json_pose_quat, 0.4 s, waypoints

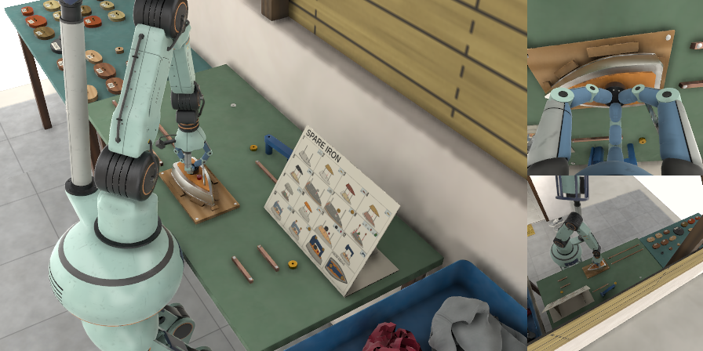R 233 230 72, 0 0 -100, 59 81 0, 12, tips 0 -14 132, 12 7 131, -12 7 131. Base. Camera -335 -1155 1246, 39 67 -63, 86 -51 0
{"arm": {"position": [0.233, 0.230, 0.072], "rotation": [0.000, 0.311, 0.951, 0.002], "gripper": 0.012, "thumb": [0.000, -0.014, 0.132], "index": [0.012, 0.007, 0.131], "middle": [-0.012, 0.007, 0.131]}, "base": [0.000, 0.000, 0.000]}

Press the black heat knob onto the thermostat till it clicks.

{"arm": {"position": [0.233, 0.230, 0.051], "rotation": [-0.001, 0.311, 0.950, 0.000], "gripper": 0.008, "thumb": [0.000, -0.012, 0.131], "index": [0.008, 0.005, 0.130], "middle": [-0.008, 0.005, 0.130]}}
